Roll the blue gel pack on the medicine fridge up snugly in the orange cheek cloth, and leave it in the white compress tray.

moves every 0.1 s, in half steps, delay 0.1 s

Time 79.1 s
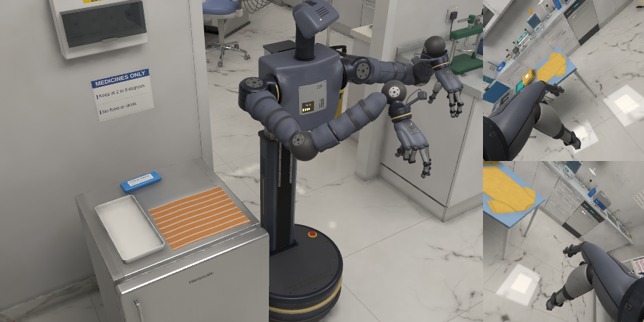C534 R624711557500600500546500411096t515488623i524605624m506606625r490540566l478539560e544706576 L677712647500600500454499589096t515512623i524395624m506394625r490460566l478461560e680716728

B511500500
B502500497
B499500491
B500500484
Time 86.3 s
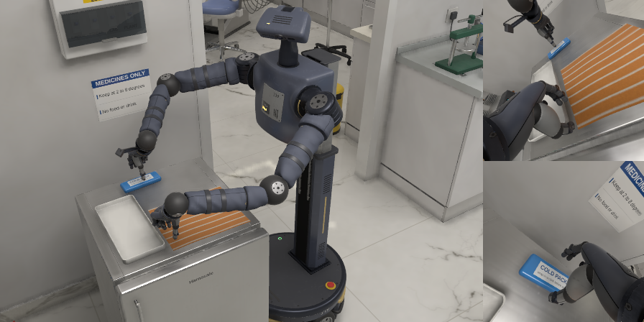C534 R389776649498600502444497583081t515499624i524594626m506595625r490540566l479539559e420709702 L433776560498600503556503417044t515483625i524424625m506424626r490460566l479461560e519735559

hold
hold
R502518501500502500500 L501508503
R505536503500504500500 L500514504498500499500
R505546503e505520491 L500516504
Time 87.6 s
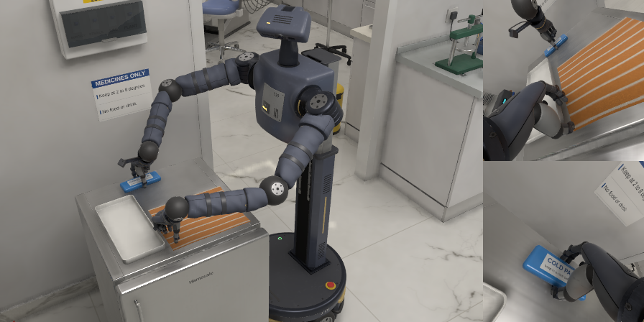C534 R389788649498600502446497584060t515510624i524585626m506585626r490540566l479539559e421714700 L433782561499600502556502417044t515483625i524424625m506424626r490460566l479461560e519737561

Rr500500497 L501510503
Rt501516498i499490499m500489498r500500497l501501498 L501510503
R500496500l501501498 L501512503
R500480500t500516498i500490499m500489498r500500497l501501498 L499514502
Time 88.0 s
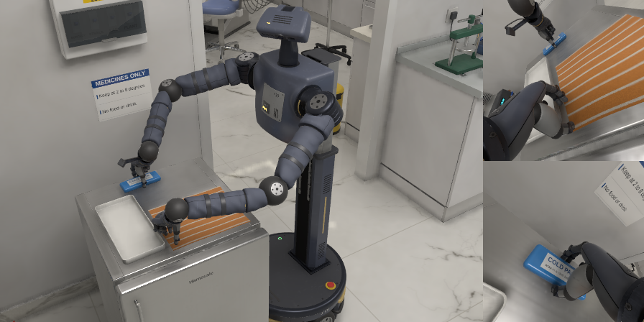C534 R389788649498600502446497584057t515513625i523584626m506584625r490540562l479539556e421714700 L433785562499600501556502417044t515483625i524424625m506424626r490460566l479461560e518737561

R500460500r500501497l500500498 L499518502
R500452500 L500518500
R502454501t500518498i499492500r500501497l500500498 L502516501
R500470500 L502508501
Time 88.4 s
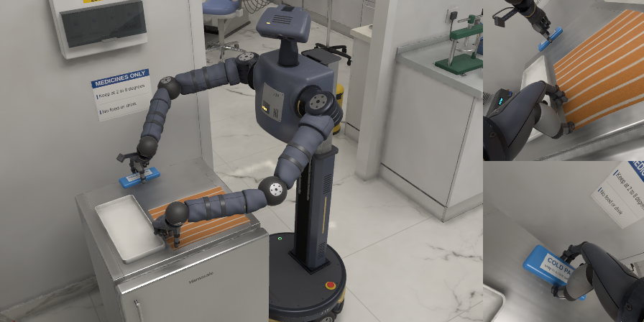C534 R389781649498600502446497584056t515512625i524583625m506583625r490540559l479540554e420712702 L432788562499600501556502417044t515483625i524424625m506424626r490460566l479461560e518738563

hold
R500500500r500501499l500501499
L500504500
hold
Rt501518497i500492499r499501499l500501499
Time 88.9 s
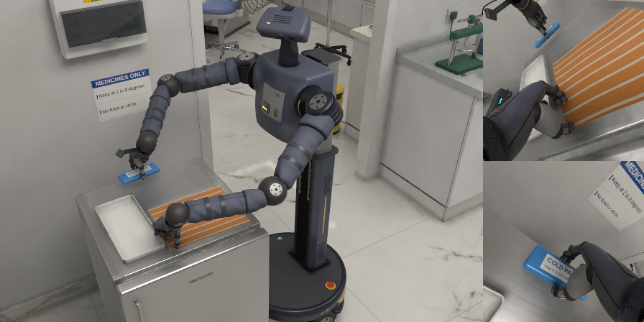C534 R389778649498600502446497584056t515512625i523583626m506583625r490542557l478541552e420710702 L432789562499600501556501417044t515483625i524424625m506424626r490460566l479461560e518739563

R501500498
hold
hold
hold
R519498484500488500500 Lt500499499
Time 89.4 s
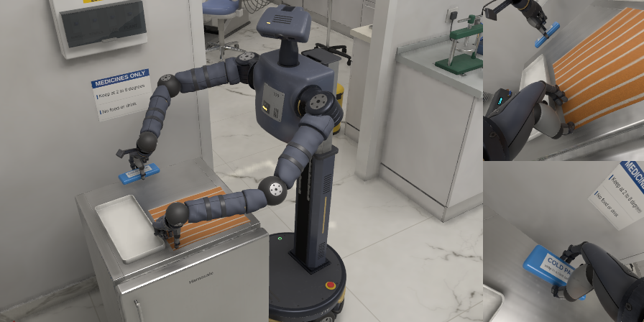C534 R390778649498600502446497584056t515512624i524583625m506583625r490542556l478542551e420710702 L432789562499600501556501417044t515483625i524424625m506424626r490460566l479461560e518739563

R538498464500472500500e500492488
R554498446500458500500e501490475
R564496436500452500500e503492472
R569498432500448500500e505498468 Lm500499500
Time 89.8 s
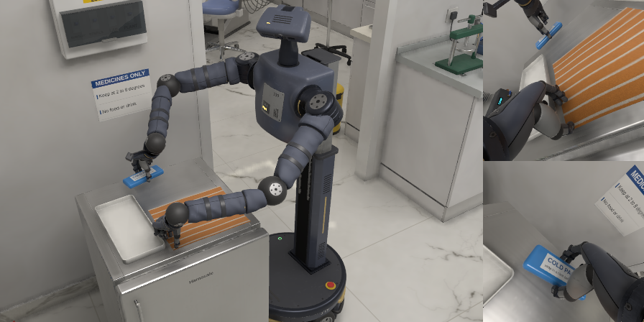C534 R396778642498600502431497572056t515512624i524583625m506583625r489542556l478542551e420709700 L432789562499600501556501417043t515483624i524424625m506424625r490460566l479461560e518739563

R568498434500446500500e505496468 Lt500499501
R568498434500446500500e506494466 Lm501499500
R568496434500448500500e508496463
R569498432500448500500e509494461 L501504498
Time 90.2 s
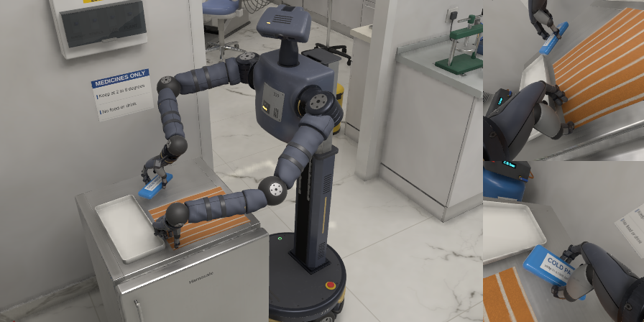C534 R409778629497600501410497544056t515512624i524583625m506583625r489542556l478542551e421708692 L432789562499600501556502417044t515482624i524424625m506424625r490460566l479461560e518739563

R569498432500446500500e510490460
R568498434498446499500e511492462 Lt500501500m499500500
R568498434498448499500e513496463
R568498434500448500500e515494460
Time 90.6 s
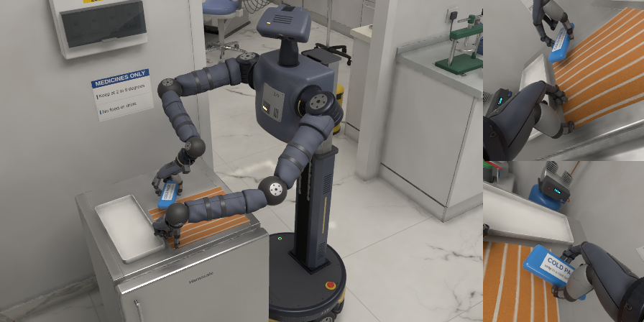C534 R426777613497600500400497501056t515512624i524583625m506583625r489542556l478542551e423707684 L432789562499600501556501417043t515482624i524424625m507423625r490460566l479461560e518739563

R565500434500448500500e515496463
R562504439500452500500e514500469 Lt500501500
R553510448498458499500e514504473
R535524465498472499500e511512481
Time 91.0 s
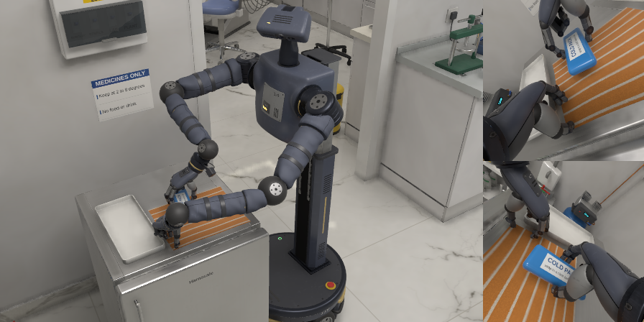C534 R440778598497600499407497463056t515512624i524583625m506583625r489542556l478542551e427706675 L432789562499600501556501417043t515482624i524424625m506423625r490460566l479461560e518738563

R519538481500484500500t501513499i499494500m500493499r500501500e509520489
R507540492t500504500i500498500m500498500e508518491
R501534498t500499500i500501500m500501500r500499500 Lt500502500
R500522500t500498500i500502500m500502500r500499500
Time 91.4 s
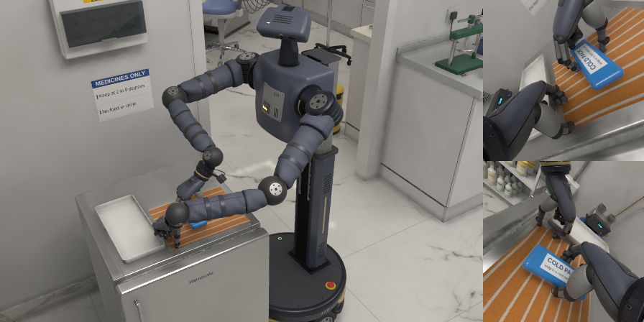C534 R446785593497600499414497450057t515512624i524584625m506584625r490543556l478542551e429710672 L432789562499600501556501417044t515482624i524424625m506423625r490460566l479461560e518739563

Rt500497500i500504500m500503500
Rt500496500i500504500m500504500 Lt500502501
Rt500491500i500507500m500508500r500499502l501498504
R498502499m500506500r500499506l500499503
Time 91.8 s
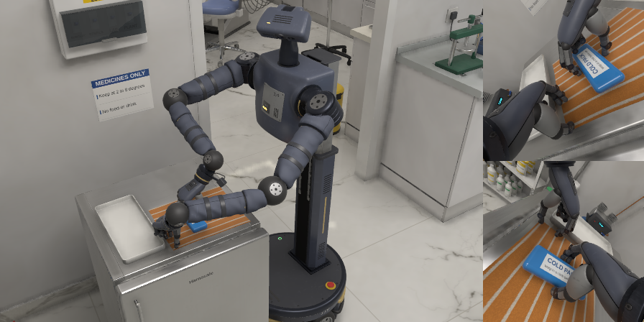C534 R446787593497600499414497450064t515508624i524587625m506587625r490542556l478542551e430711671 L432789562499600501556501417044t515483624i524424625m506423625r490460566l479461560e518739563

Rt500495500l501498506
hold
R500494500r500500502l500500503 Lt500502500
R500474500r500500502l500500502
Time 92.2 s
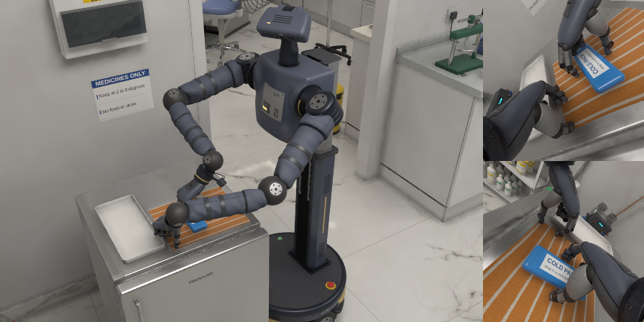C534 R445788593497600499413497450076t515501624i524592625m506593625r490541562l479540556e430711671 L432789562499600501556501417044t515482625i524424625m506423625r490460566l479461560e518739563

R495456501500496500500t500501500m500499500r500500504l500499503
R482454503500484500500t500507501i500497501m500497500r500500502l501499501
R465464507500470500500t500505500i500495500m500495500r500500502l501500501
R450482510501456498500t500501500i500499500m500499500e469466563
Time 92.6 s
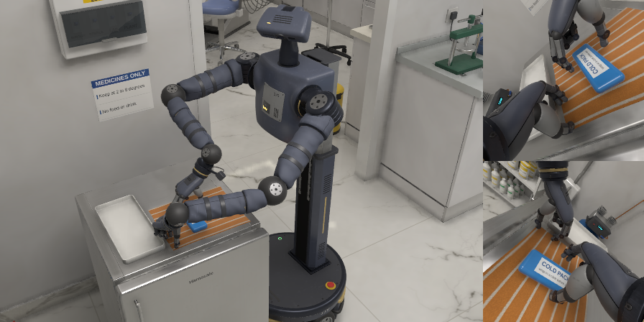C534 R444780593497600498416496446075t515502625i524592626m506592625r490541565l478539559e427707674 L432789562499600501556501417044t515482625i524424625m506423625r490460566l479461560e518739563

R439496512501446498500t500504500i500498500m500498500r500500499e470468569
R436502513498444499500t500502500i500497500m500496500r500500501e474470571
R438506514498444499500m500495500
R436504513500442500500t500502500m500495500
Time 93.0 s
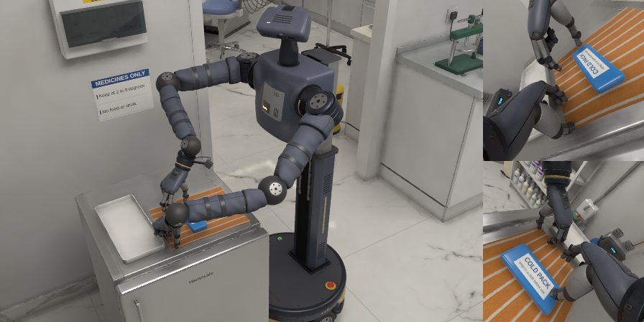C534 R434778596498600498437497422068t515506625i524589626m506589625r490541565l479539559e421700688 L432789562499600501556501417045t515483625i524424625m506423625r490460566l479461560e518739563

R439504512500446500500t500508500i500496500m500495500 Lt500501500
R451500508500456500500t500503500m500495500
R462500505500464500500t500502500i500496500m500495500
R465500504500468500500t500503500i500496500
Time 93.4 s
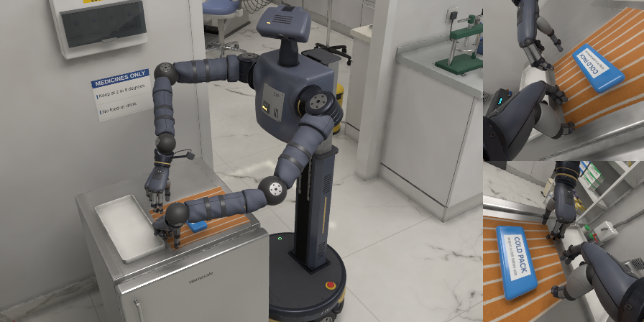C534 R420779599499600498476497403055t515512625i524583626m506582625r490540566l479539559e420693694 L432789562499600501556501417045t515483624i524424625m506423625r490460566l479461560e518739563

R465502504500470500500i500496500m500496500
R465502507500468500500i500495500
R473502507500474500500t500500499i500499500m500499500
R486502503498486499500t500506499i500496499m500497499r500500499
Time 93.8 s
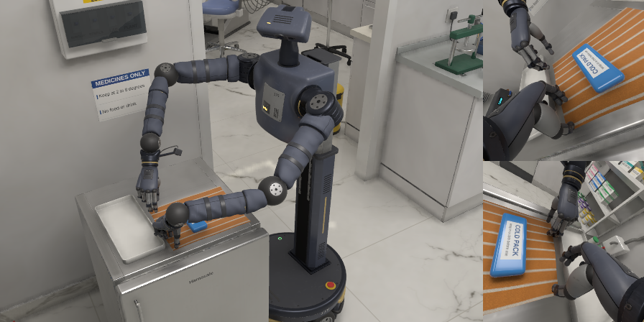C534 R412779600500600497499497400048t515515625i524579626m506577625r490540566l479539559e419697696 L432789562499600501556501417044t515483624i524424625m506423625r490460566l479461560e518739563

Rt500502500i500499500m500499500r500499500
Rt500505500i500496500m500497500r500500499
Rt500499500i500500501m500501500r500500501
Ri500501500
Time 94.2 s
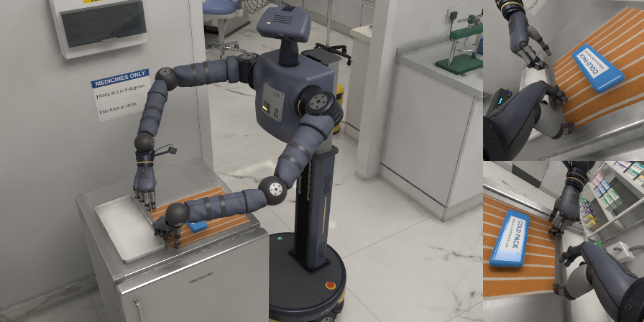C534 R410779601500600497505497400043t515518624i524576626m506575625r490540566l479539559e419701698 L432789562499600501556501417044t515483624i524424625m506423625r490460566l479461560e518739563

R500502500500498500500i500501500m500502500
R501506498502488501500
R501514498502478501500 Lt500501500
R502520497502470501500
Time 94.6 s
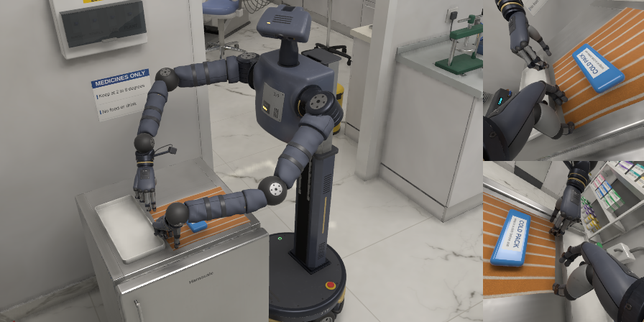C534 R410779601500600497509497400044t515517624i524576626m506576625r490540567l479539559e419702698 L432789562499600501556501417044t515483624i524424625m506423625r490460566l479461560e518739563

R500524496502466501500r500500499
R500524496502466501500 Lt501500500
R502522497500468500500
R502524497500476500500
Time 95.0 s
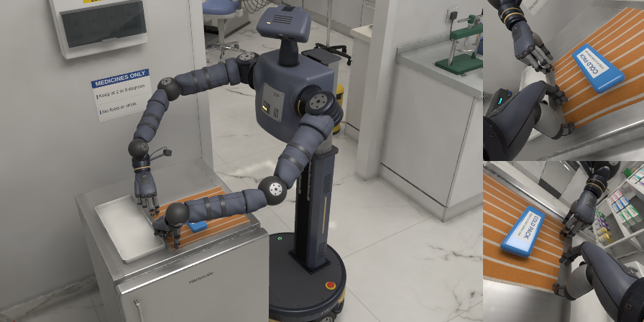C534 R411784600500600498532499405044t515517624i524576626m506576625r490540566l479539559e421711694 L432789562499600501556501417045t515483624i524424625m506423625r490460566l479461560e518739563

R501524498500486500500t500504500i500495500m500496500 Lt500497500i500504500m500504500
R501520498500494500500t500505500i500494500m500495500e506508487 L500504500t500496500m500505500
R501514498i500494500m500495500 L501504503i500504500
R502508497t500504500i500494500m500495500 L500504504t500496500i500504500m500505500
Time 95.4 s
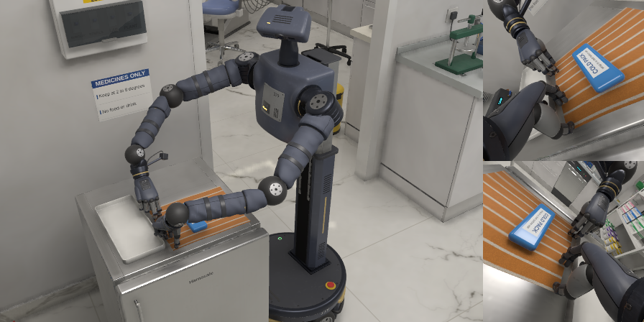C534 R411788599501600498544498410041t515519624i524574626m506575625r490540566l479539559e423716690 L432789562499600501556501417042t515482624i524426625m506425625r490460566l479461560e518738563

R503506495t500504500i500494500m500495500 L497504505t500496500i500504500m500505500
R503506495i500493499m500495500 L496504507i500504500m500505500
R503506495t500504500i500493499m500495500 L497504505t500496500i500504500m500505500
R503506495t500504500i500494500m500495500 L497504505t500496500i500504500m500505500
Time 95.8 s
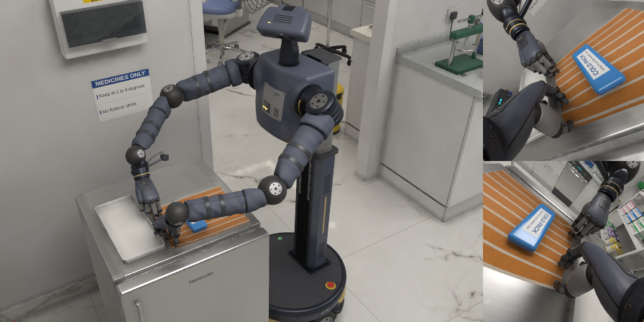C534 R412789599500600498544499410029t515522624i524565626m506567625r490540566l479539559e423716689 L432789563499600501556501417032t515479624i524431625m506432625r490460566l479461560e518739563

R504506493t500505500i500496500m500495500 L497504505t501495500i500504500m500505500
R504506493t500505500i500496500m500495500 L497504505t501495500i500504500m500505500
R503506495t501505500i500495500m500495500 L497504505t501495500i500504500m500505500
R503506495t501505500i500495500m500495500 L496504507t500495500i500504500m500505500
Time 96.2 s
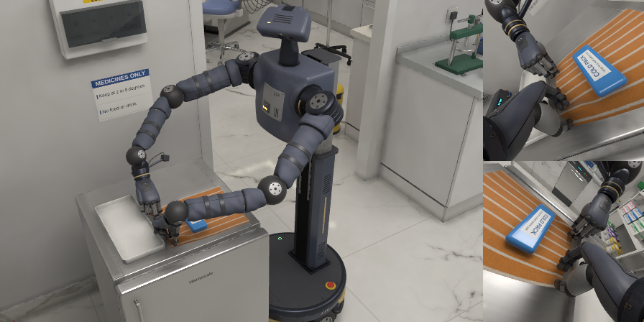C534 R412789597500600499544499410019t514526624i524559625m506562625r490540566l479539559e424716688 L432789564499600501556501417024t515476624i524436625m506438625r490460566l479461560e517739564

R503508495t501506500i500495500m500495500 L496504507t500495500i500504500m500505500
R505508496t500505500i500494500m500495500 L497504505t500495500i500504500m500505500
R505506496t500506500i500495500m500495500 L497504505t500495500i500504500m500505500
R506508494t500506500i500494499m500495500 L496504507t500494500i500505500m500505500
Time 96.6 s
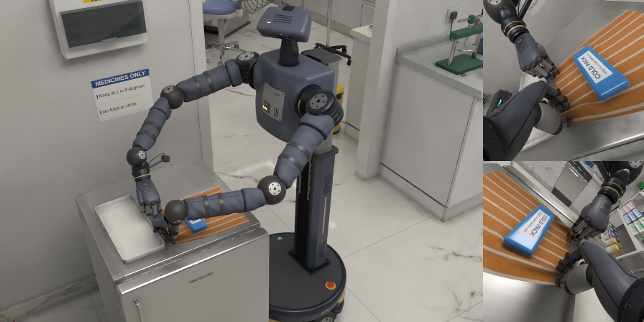C534 R413789596500600498544499410008t515531624i524553626m506555625r490540566l479539559e424716688 L431789566499600501556501417014t515471625i524441625m506444626r490460566l479461560e517739564

R503508495t501506500i500495499m500495500 Lt500494500i500505500m500505500
R502508497t500506500m500495500 L498504503t500494500i500505500m500505500
R501506498t500506500m500495500 Lt501494500i500505500m500505500
R503498502 L502496501t501494500i500505500
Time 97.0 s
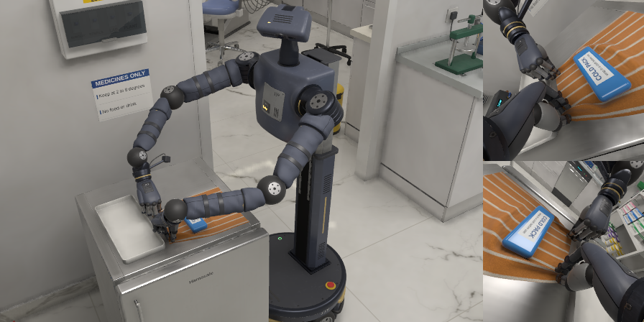C534 R414789595500600498544498410000t515536625i524548625m506550626r490540566l479539559e424716687 L431789567499600501556501417003t514465625i524446625m506449626r490460566l479461560e517739564

R504488505t501511496i498496498m500495497 L506486501t501493499i500505499m500503499
R507474509t502520493i497492497m499491495r500500497l500500497 L509470501t500492500i500505499
R508462510t503527489i496490495m498488492 L512462503t500491499
R507472509m498488493r500500497 L511474502t500492497i498503499m500505497
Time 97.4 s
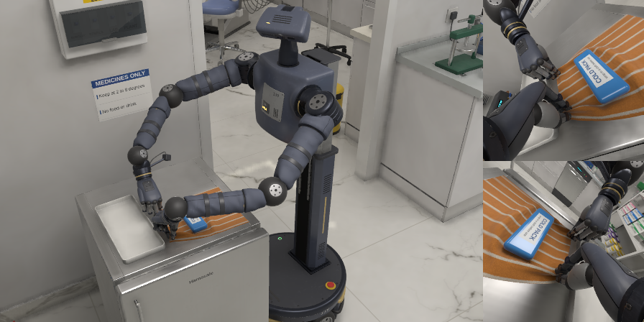C534 R415786596500600499544498410000t514536625i524546624m507549626r490540565l479539559e423714689 L431786567499600501556502417000t515462626i525451625m506450627r490460566l479461560e519739563

Rt503526490r500500497l501501498 L504492500t501483493i497507497m499510495r500500497l500500498
Rl501501498 Lt502475489i495511495m498514492l500500497
Rt503524490r500500497l501501498 Lt503473489i496512495m498514492r500500497
Rr500500497l500500498 Lm498513493r500500497l501500497
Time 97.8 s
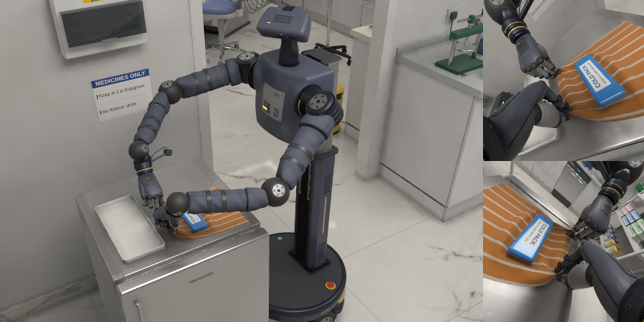C534 R416783597500600498544498410000t515538625i526548625m505548626r490540561l479540555e422712691 L433783567499600501556502417000t514462625i524452625m507451626r490460564l479461558e520739562

Rl500500498 Lr500500497
Rr500501497l500500498 Ll501499498
Rl500501498 Li495510496r500500497l500500498
Ll500500498
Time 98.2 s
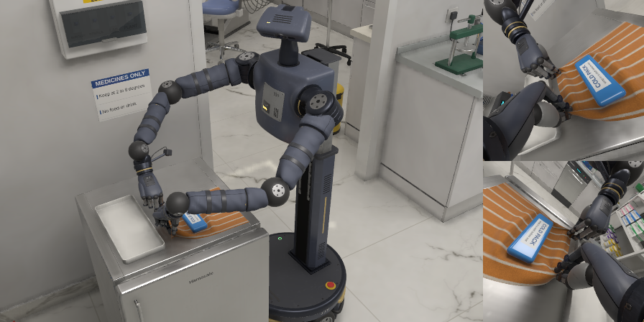C534 R416783597501600498544498410000t515539625i526548625m505548626r490540558l479540553e422712691 L433783567499600501556502417000t514461625i525453625m506451626r490460561l479461555e520739562

R506492506498500508500r500501499e493482512 L510492503493500508500r500499497l500500498
R523478516488500523500l500501499e482454541 L528476512485500521500l500499498
R535468523482500534500r500501499 L541464520480500533500r500499498
R534470525481500531500i494489495r499501499 L540468519483500532500r500499498
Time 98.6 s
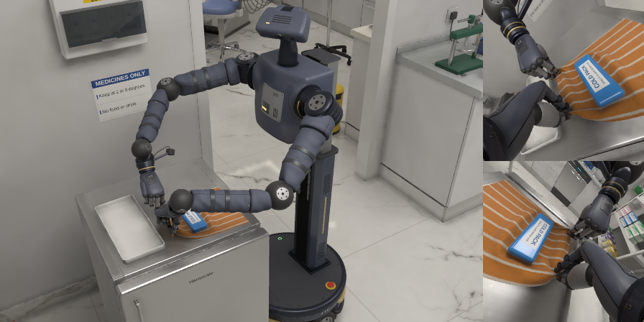C534 R417781598493600495544499410000t515539625i526548625m505548626r490541557l478542551e420707695 L434781568492600496556501417000t514461625i524452625m506451626r490459558l479460553e526742560

R525480520485500526500 L529478513485500526500l500499499
R517490515487500522500r499501499e499438506 L520488510487500522500r499499499e554512488
R515492514488500521500e499454509 L518490509488500521500r499498499l500499499
R523492516488498521500i498487494r500501500 L523490509487500522500
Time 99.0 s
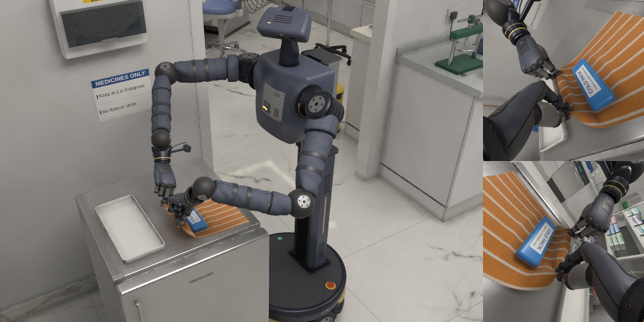C534 R422776601472595483545497411000t514539625i522549625m505548626r490542556l478542551e419695701 L440775571472595485555504417000t514461625i524452625m506451626r490458556l478459551e541747556

R528494519486500524500 L529492510485500526500
R527496521482502529500e502592559 L533494515482500529500
R526498523480502533500i494489495e511608563 L534498518480498533500
R529506525476500539500e524618561 L540504519476498539500
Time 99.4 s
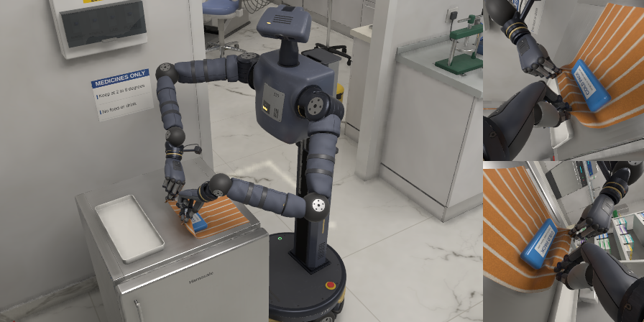C534 R427774604459587474546496411000t515539625i527548625m505548626r490543556l478542551e418703710 L444773573457587477555505416000t514461625i524452625m506451626r490457556l478458551e554751556

R535514528472502546500e534618560 L546512521473500545500
R538520530470502550500 L548522522471500548500
R536524529472502546500t502522491i494490496m500489494 L546528521473500545500t503475490i496510496m499512493
R536524529483502527500t501511495i496498499m501499497r500499502l501499502 L546528521482500526500t502487495i499500500m500501497r500501502l500501501
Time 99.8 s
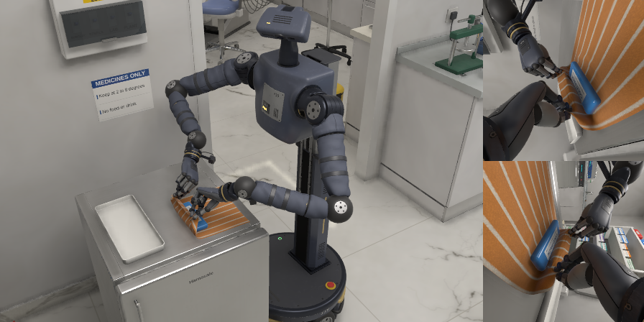C534 R434776609433562459548493412000t516539625i527548625m505548626r490543556l478542551e425727721 L453775578431562462553507416000t514461625i525452625m506451626r490457556l478458551e574756561

R538520530496502507500t500491499i498514501m501517499r500499504l501497504 L546522521494500506500t501508499i501483502m501484499r500502506l501501503
R540510534511502486500t499479500i499524501m499521499r500498508l501498506 L548510517507500485500t501521499i500476500m500479499r501504507l501502508
R546500537519500469500t499475500i500526499m499526499r500499505l500499504 L552500518519500469500t500526500i501475499m500475499r500502507l501501505e519482488
R549494539525500459500t499483501i499519499m500516501l500499502 L559494519525500459500t500519500i499483498m500484500
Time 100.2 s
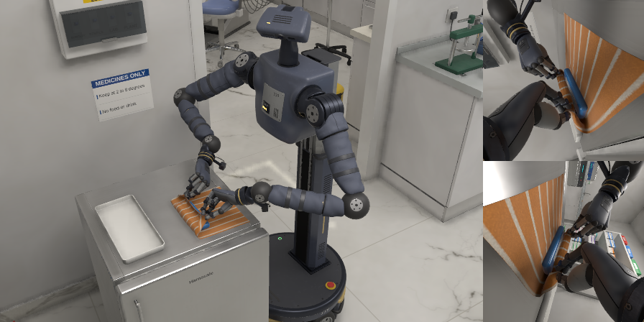C534 R443779615428555457547493412011t516534624i525558626m507561625r490542560l479540554e430736726 L463779582427555459552506415011t515465624i525439627m507439625r490459561l478460554e587756565

R551494543528500454500i499508499m500508500r500500502l500500502e477452500 L562494521528500454500t500507500i499493499m500492500r500499503l500500502
R551494543530500450500t500499500i499502500e476446497 L560494520530500450500r500500502
R549494539531500449500r500500502e479446497 L557496518531500449500
R542496535533500445500r500500502l500500502e481444493 L549496516531500444500r500500501l500500501
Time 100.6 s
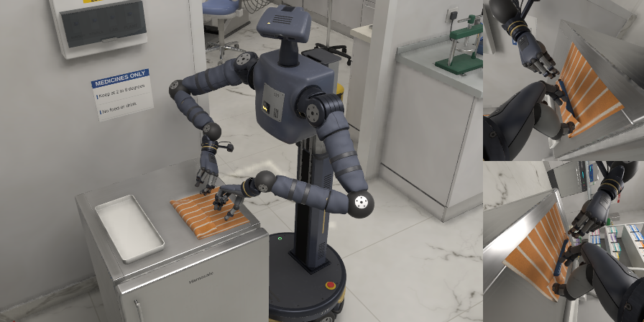C534 R455779624452582470546495411045t515517625i524577625m506577625r490541564l478539558e426726727 L477779587450582473554505416045t515483624i524423625m506423625r490460565l479460558e587750559

R536498529533500445500e480444490 L541496513531500444500
R524498519532500447500r500499501e483450485 L528498508532500447500
R513498510528500454500l501500500e487460483 L516500505528500454500
R505498503515502472500 L506498501517500473500
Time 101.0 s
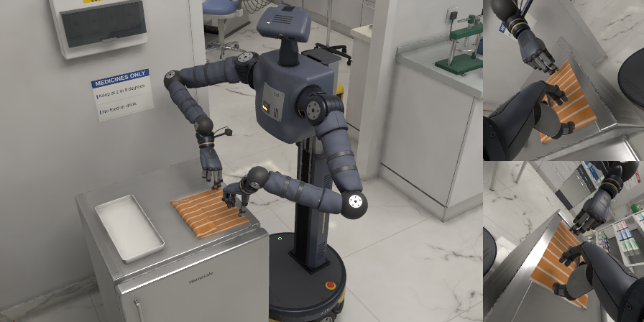C534 R463779631483598489545498410044t515517624i524577625m506577625r490541566l478539559e422715726 L487779590483598491556502417044t515483624i524423625m506423625r490460566l478460559e580747554

R502498501
R502498501501500498500
hold
hold
